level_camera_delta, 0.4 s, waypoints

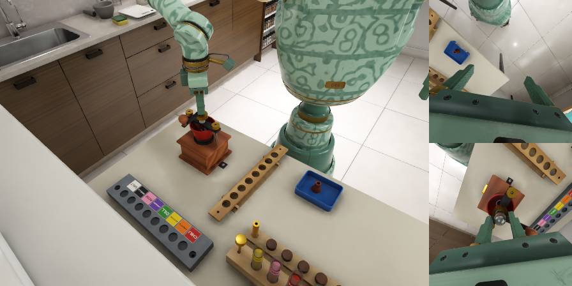R -57 446 617, 1 100 0, 7 0 -100, 35. L 519 347 492, 1 100 0, 99 -1 -13, 110. Base. Camera 654, -3 70 72, 100 4 0

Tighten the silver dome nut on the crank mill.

R500500500500456500500 L500500500 B500500500
